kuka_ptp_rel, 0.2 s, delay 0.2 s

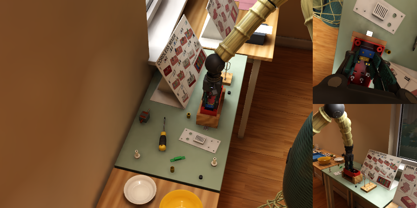R joints 142 40 21 126 -66 -45 -47, 585 -256 111, -1 6 -100, 99 14 0, 37. Torso joints 625. Base. Camera 286 888 1393, 31 -60 -74, -91 -42 -4

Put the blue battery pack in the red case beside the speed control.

PTP_REL {A1 0.01, A2 0.05, A3 -0.04, A4 0.01, A5 -0.02, A6 0.01, A7 -0.04}
GRIP(31.4)
